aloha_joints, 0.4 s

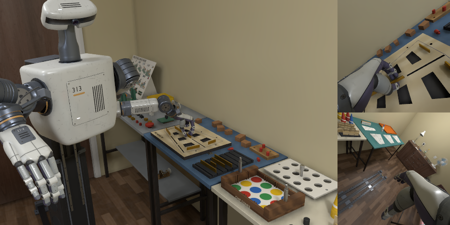R joints 35 80 -6 126 -103 89 -143, 445 -368 369, 0 0 -100, 100 0 0, 96, tips 15 -12 123, 21 106 124, 4 106 125, -13 107 122, -28 104 102. L joints -51 5 65 115 33 -51 25, 63 636 35, 7 6 -100, -32 -94 -8, 14, tips 15 -32 125, 24 -61 125, 6 -61 126, -10 -41 63, -22 -40 57. Torso joints 727. Base. Camera 1075 -665 751, -62 71 -34, 76 65 -5
[-0.891, 0.084, 1.139, 2.009, 0.583, -0.893, 0.435, 0.14, 0.015, -0.032, 0.125, 0.024, -0.061, 0.125, 0.006, -0.061, 0.126, -0.010, -0.041, 0.063, -0.022, -0.040, 0.057, 0.612, 1.397, -0.110, 2.206, -1.795, 1.558, -2.499, 1.00, 0.015, -0.012, 0.123, 0.021, 0.106, 0.124, 0.004, 0.106, 0.125, -0.013, 0.107, 0.122, -0.028, 0.104, 0.102, 0.727, 0.000, 0.000, 0.000]

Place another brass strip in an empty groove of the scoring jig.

[-0.889, 0.103, 1.160, 2.101, 0.564, -0.993, 0.492, 0.14, 0.015, -0.032, 0.124, 0.024, -0.061, 0.125, 0.006, -0.061, 0.125, -0.010, -0.040, 0.065, -0.022, -0.040, 0.059, 0.615, 1.395, -0.112, 2.205, -1.797, 1.560, -2.500, 1.00, 0.015, -0.012, 0.123, 0.021, 0.106, 0.124, 0.004, 0.106, 0.125, -0.013, 0.107, 0.122, -0.028, 0.104, 0.102, 0.727, 0.000, 0.000, 0.000]
